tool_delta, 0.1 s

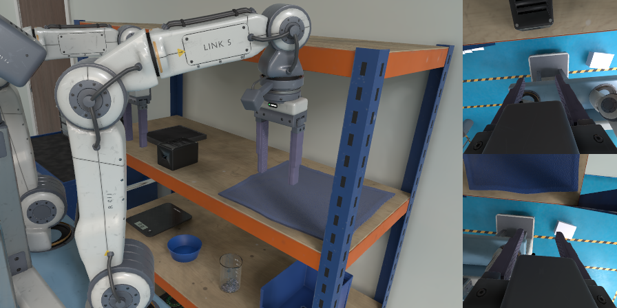R 95 252 588, 7 99 8, 73 0 -69, 57. L -229 304 875, 0 100 0, 73 0 -69, 54. Camera 410, 2 36 93, 100 -5 0

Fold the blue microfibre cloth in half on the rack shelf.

R523507530499512502476 L524535507500512500474
